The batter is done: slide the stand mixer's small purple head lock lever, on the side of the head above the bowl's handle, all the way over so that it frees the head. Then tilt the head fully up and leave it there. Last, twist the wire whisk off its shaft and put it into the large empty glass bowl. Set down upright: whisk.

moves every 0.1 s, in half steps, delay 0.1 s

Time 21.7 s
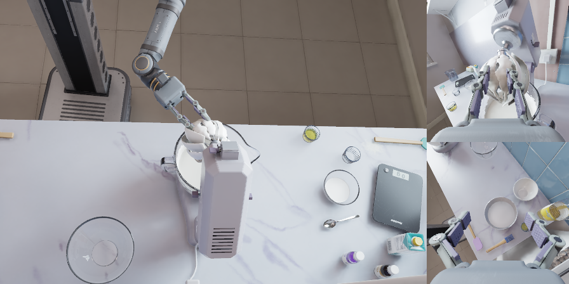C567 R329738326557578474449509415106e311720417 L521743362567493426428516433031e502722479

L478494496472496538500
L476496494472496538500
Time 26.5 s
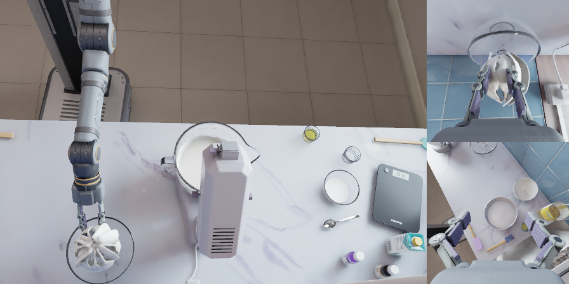C567 R329738326558577474449509415106e311720417 L453786297506571430600500508031e450734419

hold
hold
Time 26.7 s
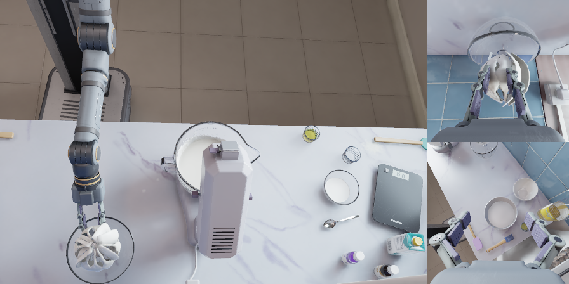C567 R329738326558577474449509415106e311720417 L453786297506571430600500508031e450734419

L504496504
hold
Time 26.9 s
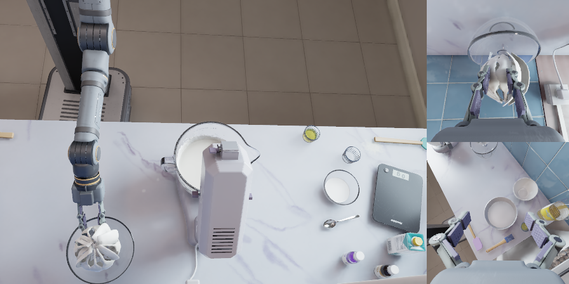C567 R329738326558577474449509415106e311720417 L453786297506571430600500508031e451734419

hold
hold
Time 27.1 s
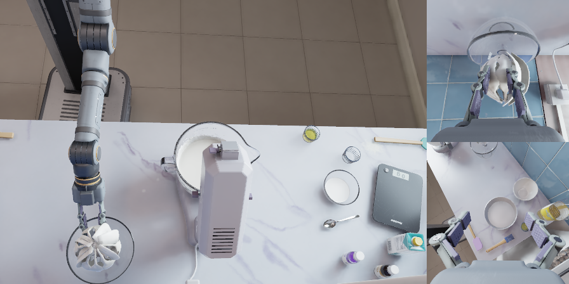C567 R329738326558577474449509415106e311720417 L453786297506571430600500508031e451734419

hold
hold
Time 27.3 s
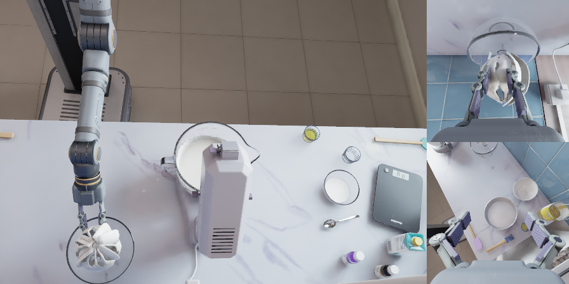C567 R329738326558577474449509415106e311720417 L453786297506571430600500508031e451734419

hold
hold
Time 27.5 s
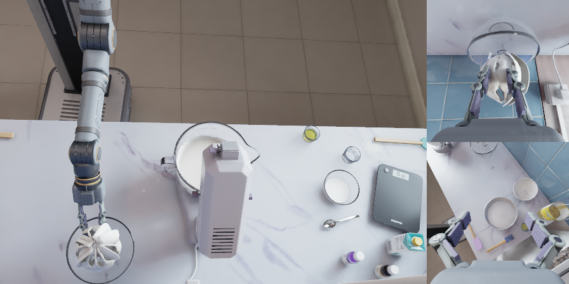C567 R329738326558577474449509415106e311720417 L453786297506571430600500508031e451734419

hold
L500498502
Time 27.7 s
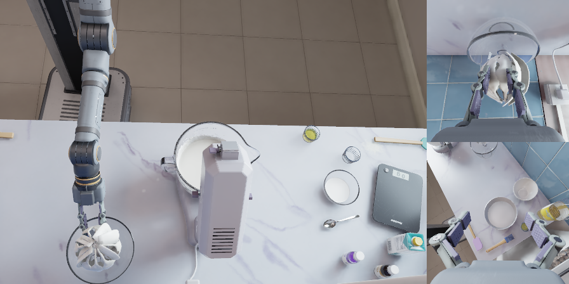C567 R329738326558577474449509415106e311720417 L453786297506571430600500508031e451734419

L500510502
L500524502
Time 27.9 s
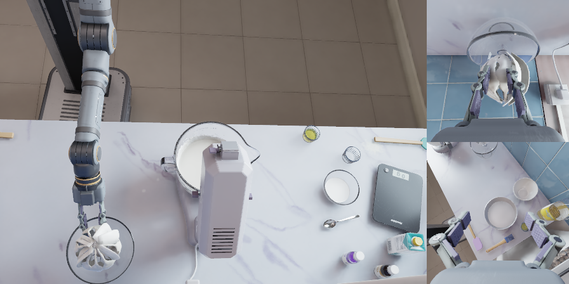C567 R329738326558577474449509415106e311720417 L453787297506571430600500508031e451733418

L500538502
L500548502498500500500
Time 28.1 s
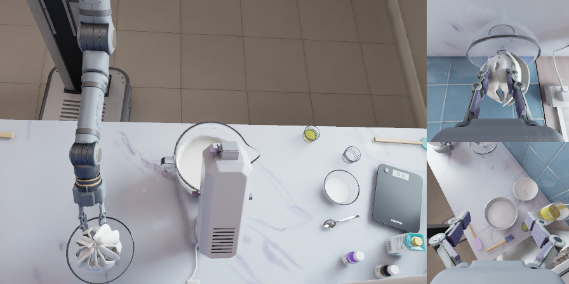C567 R329738326558577474449509415106e311720417 L453789297506571430600500508031e451733418

L500552504
L500548504
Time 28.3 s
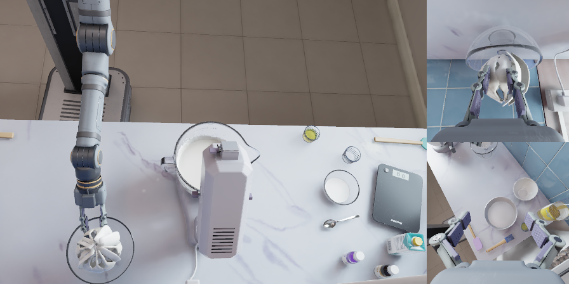C567 R329738326558577474449509415106e311720417 L453795297506571429600500508031e450732416

L500534504
L500524506
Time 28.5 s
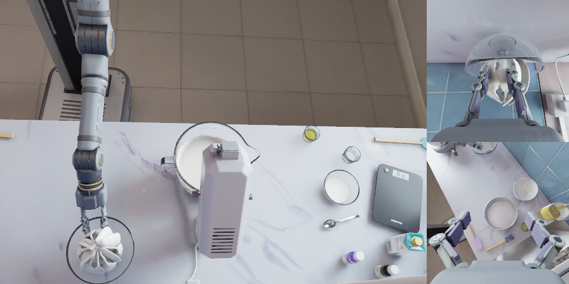C567 R329738326558577474449509415106e311720417 L453799297506571429600500508031e450731415

L500516504
L500512506
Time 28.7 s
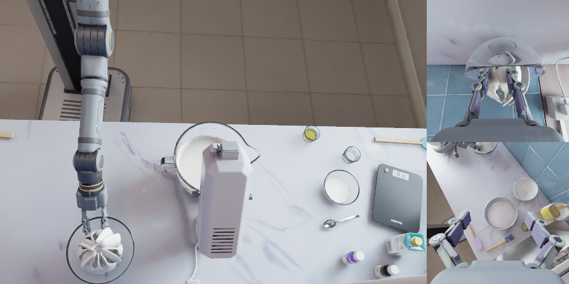C567 R329738326558577474449509415106e311720417 L453801297506571429600500508031e450730413

L500506504
hold
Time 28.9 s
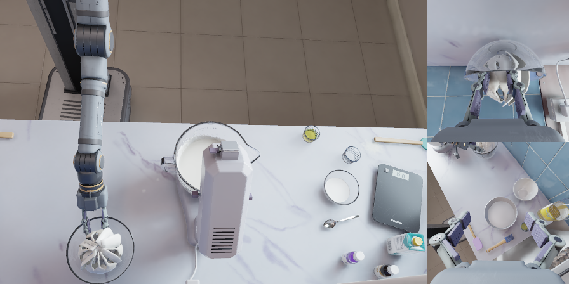C567 R329738326558577474449509415106e311720417 L453802297506570429600500508031e450729412

hold
hold
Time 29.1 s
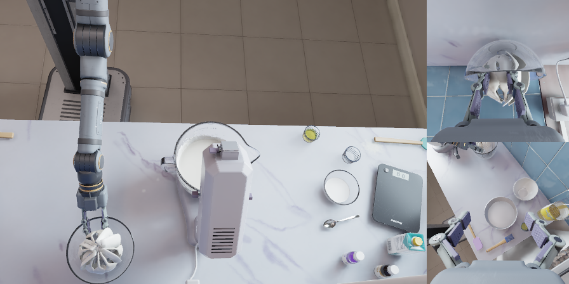C567 R329738326558577474449509415106e311720417 L453802297506570429600500508031e450728412

hold
hold
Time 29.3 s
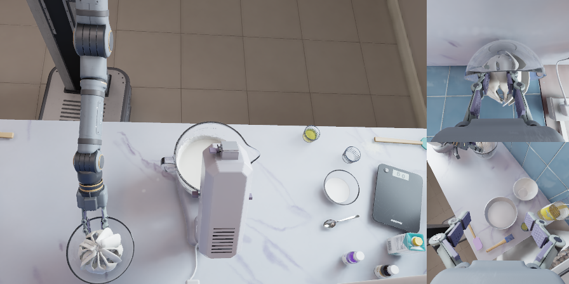C567 R329738326558577474449509415106e311720417 L453802297506570429600500508031e450728412

hold
hold
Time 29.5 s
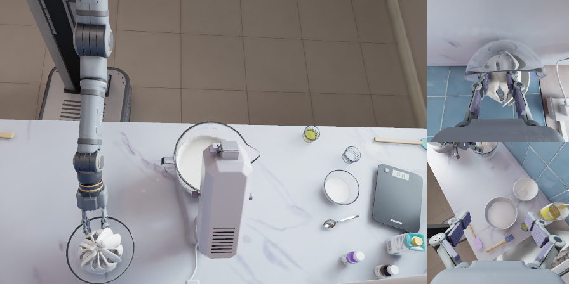C567 R329738326558577474449509415106e311720417 L453802297506570429600500508031e450728412

L502500504502500502513
hold
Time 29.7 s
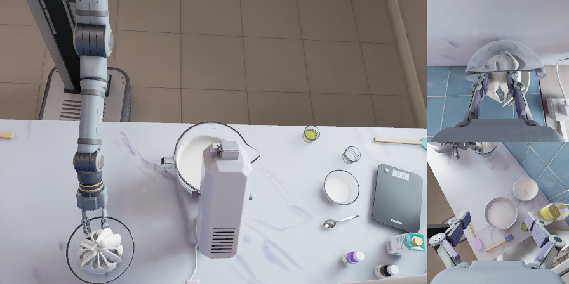C567 R329738326558577474449509415106e311720417 L453802297506570429600500508031e450728412

hold
hold
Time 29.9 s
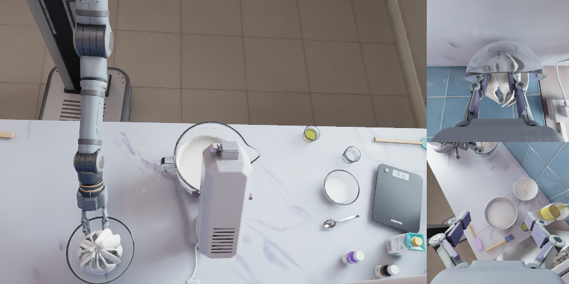C567 R329738326558577474449509415106e311720417 L453802297506570429600500508040e450728412

hold
L500496506
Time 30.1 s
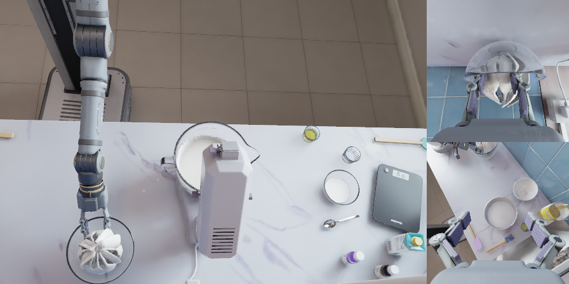C567 R329738326558577474449509415106e311720417 L453803297506570429600500508044e450728412

L500492510
L500482518
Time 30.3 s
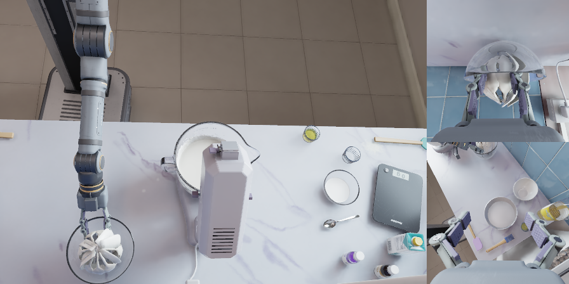C567 R329738326558577474449509415106e311720417 L453802297506570429600500508044e450728412

L500470530
L500458540
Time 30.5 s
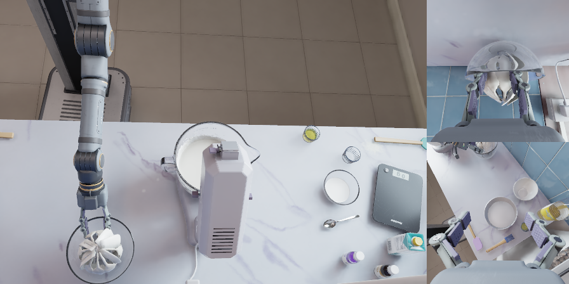C567 R329738326558577474449509415106e311720417 L453801298506571429600500508044e450730414

L498446548
L498432552
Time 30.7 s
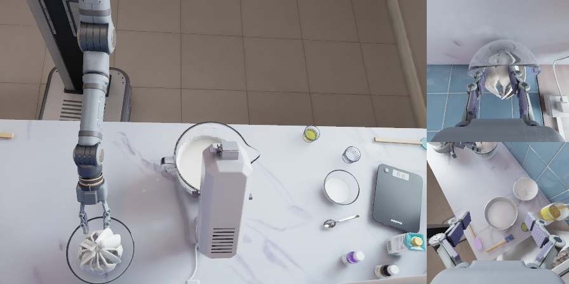C567 R329738326558577474449509415106e311720417 L453797302505571429600500508044e450736422

L498430550
L498440542
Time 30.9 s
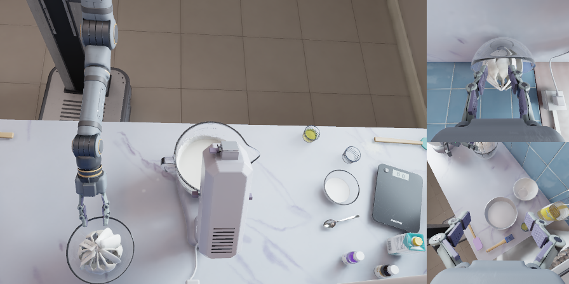C567 R329738326558577474449509415106e311720417 L452790307506570429600500508044e451740428

L498458528
L500476514
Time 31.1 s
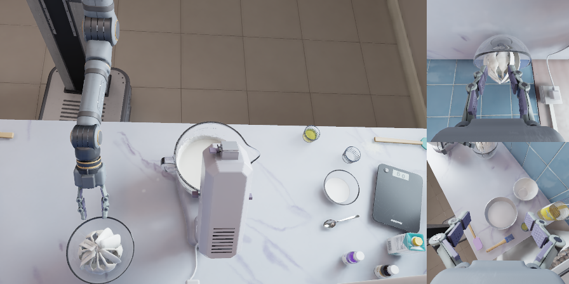C567 R329738326558577474449509415106e311720417 L452786310506570429600500508044e451741432

L500490506
hold
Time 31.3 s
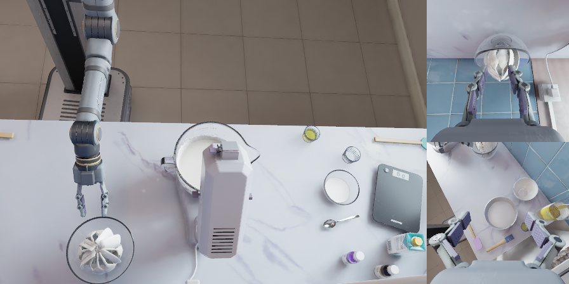C567 R329738326558577474449509415106e311720417 L452785310505571429600500508044e451741432

hold
hold
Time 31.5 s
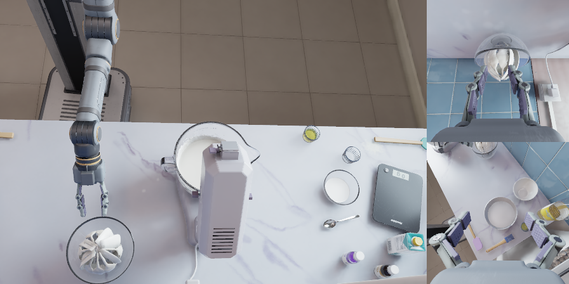C567 R329738326558577474449509415106e311720417 L452785310506571429600500508044e451741432

hold
hold
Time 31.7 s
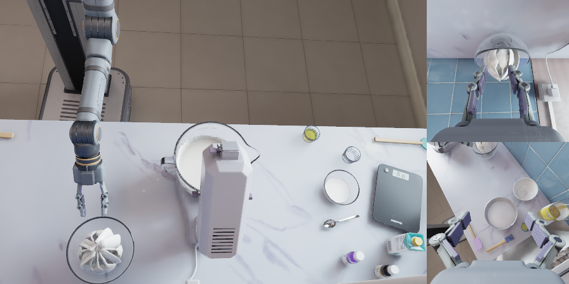C567 R329738326558577474449509415106e311720417 L452785310506571429600500508044e451741432

hold
hold
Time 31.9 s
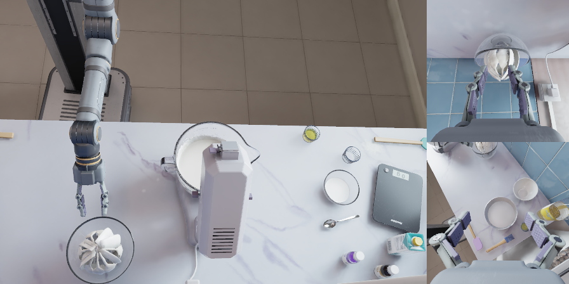C567 R329738326558577474449509415106e311720417 L452785310506571429600500508044e451741432

hold
hold
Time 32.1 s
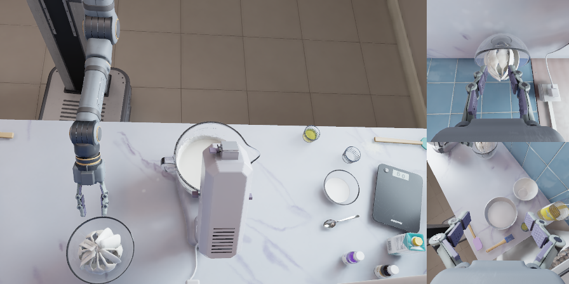C567 R329738326558577474449509415106e311720417 L452785310506571429600500508044e451741432

hold
hold
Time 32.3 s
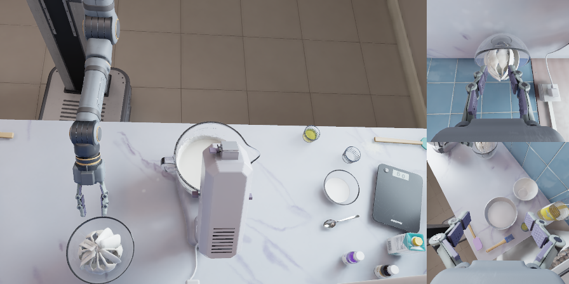C567 R329738326558577474449509415106e311720417 L452785310505571429600500508044e451741432

hold
hold
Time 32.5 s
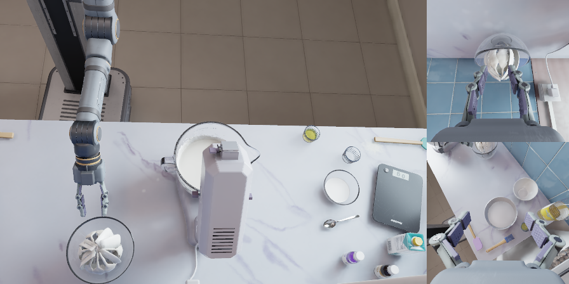C567 R329738326558577474449509415106e311720417 L452785310505571429600500508044e451741432

hold
hold
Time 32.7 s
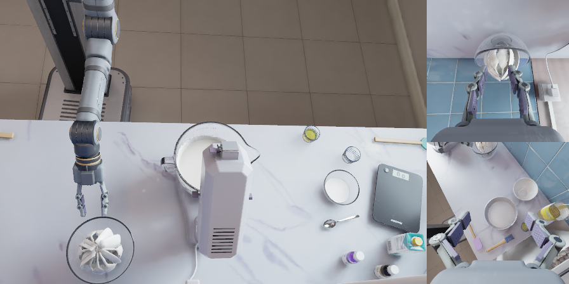C567 R329738326558577474449509415106e311720417 L452785310505571429600500508044e451741432

done
